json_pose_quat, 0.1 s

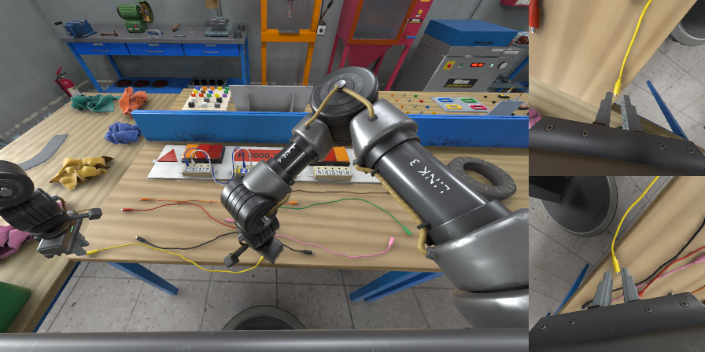R 332 1 46, 8 -7 -99, 62 78 0, 17. L 346 549 47, -5 15 -99, -95 -30 0, 17. Base. Head 0 49. Camera 128 0 621, 66 -1 -75, -1 -100 0
{"right": {"position": [0.332, 0.001, 0.046], "rotation": [0.050, 0.330, 0.942, -0.018], "gripper": 0.017}, "left": {"position": [0.346, 0.549, 0.047], "rotation": [0.045, -0.803, 0.591, 0.062], "gripper": 0.017}, "base": [0.000, 0.000, 0.000], "head": [-0.008, 0.850]}

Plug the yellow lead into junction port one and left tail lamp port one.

{"right": {"position": [0.330, 0.005, 0.025], "rotation": [0.050, 0.335, 0.941, -0.018]}, "left": {"position": [0.349, 0.543, 0.028], "rotation": [0.048, -0.805, 0.588, 0.064]}}
